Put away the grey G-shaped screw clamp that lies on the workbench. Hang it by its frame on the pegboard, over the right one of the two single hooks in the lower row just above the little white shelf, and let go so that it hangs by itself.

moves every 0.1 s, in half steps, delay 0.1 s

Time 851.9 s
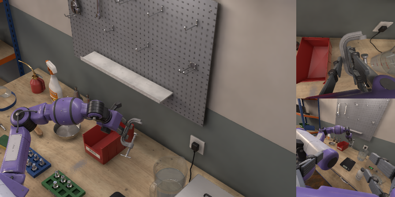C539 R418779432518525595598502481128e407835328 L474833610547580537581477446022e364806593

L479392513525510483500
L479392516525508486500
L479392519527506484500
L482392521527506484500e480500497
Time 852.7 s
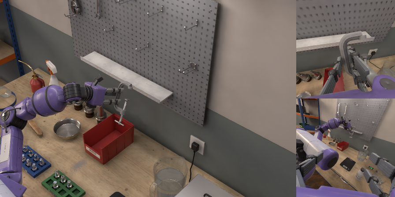C539 R418779432518525595598501481128e407835328 L465786619567546558569488429022e354804591

L497396537534504483500
L505402541534502483500e509504503
L512410542534502483500e513506504
L519422541532502484500e514504503
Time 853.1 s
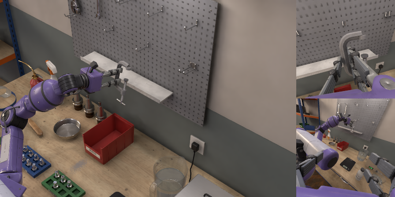C539 R418779432518525595598501481128e407835328 L466765627573522565567499425022e354803591

L521434541531502486500e514504503
L523450534527500487500e514504503
L519468524518500490500e511504503
L513484513511500494500
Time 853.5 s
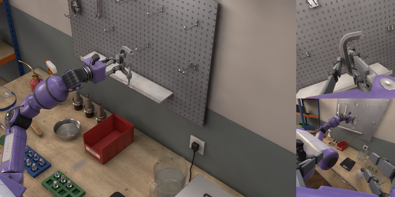C539 R418779432518525595598501481128e407835328 L470752636574501567567509426022e359804592

L504492504
hold
hold
hold
hold
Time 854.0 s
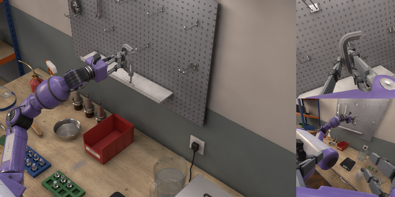C539 R418779432518525595598501481128e408835328 L471750637574498567567510426022e360804592

L507500510501500499500
L517500523
L526502534
L530500538500500497500
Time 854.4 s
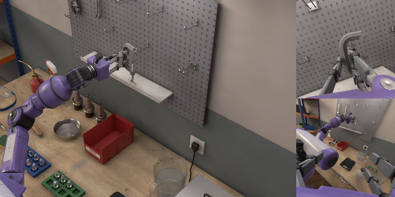C539 R418779432518525595598501481128e407835328 L474751641574498567566511426022e362805592

L533498538
L531498537
L530502532
L527506527
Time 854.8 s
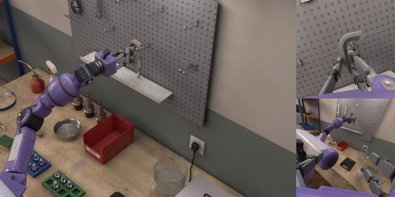C539 R418779432518525595598501481128e407835328 L481751649575498567566511426022e371806593

L518514515
L509522506
L504520496501500499500
L506516491
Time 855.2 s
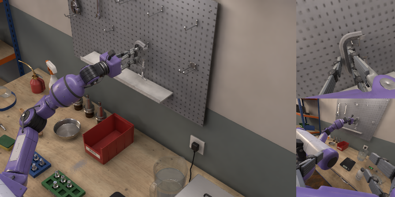C539 R418779432518525595598501481128e407835328 L485756652574497567567510426022e374807593

L510510490
L510506490
L506502494
hold
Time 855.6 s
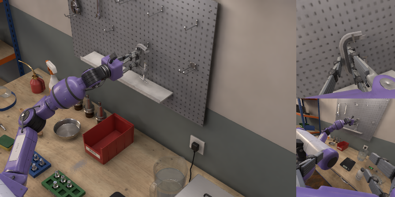C539 R418779432518525595598502481128e408835328 L487758651574497567567511426022e373807593

hold
hold
L499500499500500500516
hold
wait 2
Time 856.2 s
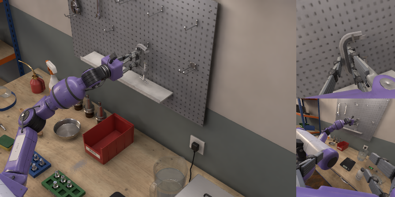C539 R418779432518525595598501481128e408835328 L487758651574497567567511426022e373807593

hold
hold
L500502497
L491502489
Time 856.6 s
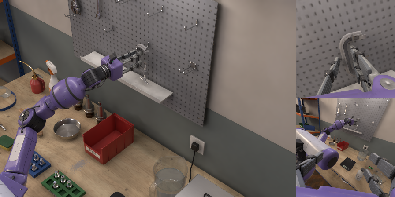C539 R418779432518525595598501481128e408835328 L487758651574497567567511426038e373807593

L481502479
L469502469
L462504459
L452504447
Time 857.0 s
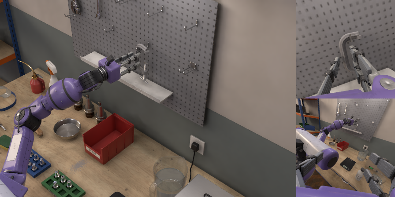C539 R418779432518525595598501481128e408835328 L483759646574496567567511426038e367806593

L444506437e431488491
L444506437
L450506442
L462506456
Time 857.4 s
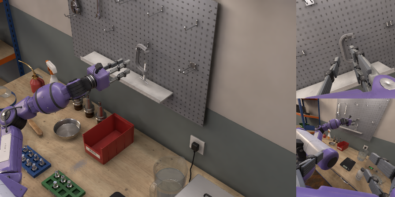C539 R418779431518525595598501481128e407835328 L472760633574496567567511426038e352803591

L476504470
L490502487
hold
hold
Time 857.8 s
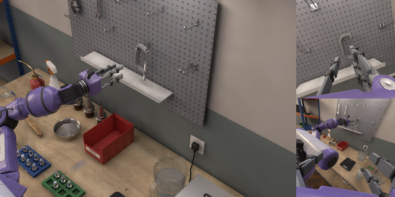C539 R418779431518525595598501481128e407835328 L465761626574496567567511426038e345801589

hold
L499498499
hold
L500500500
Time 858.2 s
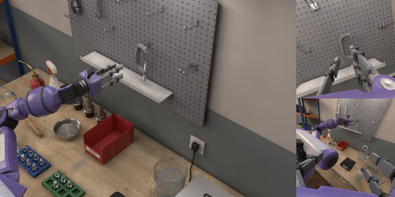C539 R418779432518525595598501481128e407835328 L465761626574497567567511426038e345801589

hold
hold
hold
hold
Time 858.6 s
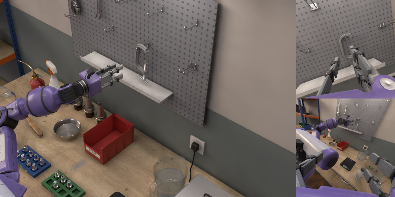C539 R418779432518525595598501481128e407835328 L465761626574497567567511426038e345801589

hold
hold
hold
hold
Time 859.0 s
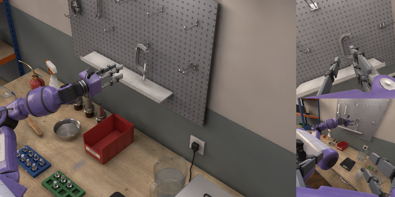C539 R418779432518525595598501481128e407835328 L465761626574497567567511426038e345801589

done
